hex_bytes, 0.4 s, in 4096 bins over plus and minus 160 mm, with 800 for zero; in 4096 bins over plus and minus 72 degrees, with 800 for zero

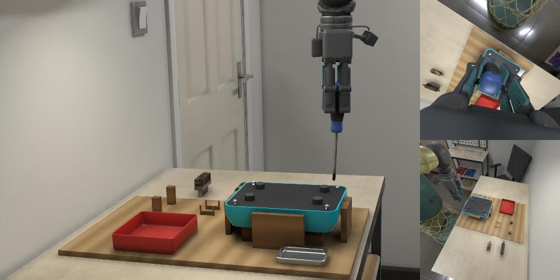R 246 218 1369, -1 100 0, -8 0 -100, 31. Base. Camera 1339, -1 20 98, 100 4 0

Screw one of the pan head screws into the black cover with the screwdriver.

8017FD7E77FA802295FFF800800800
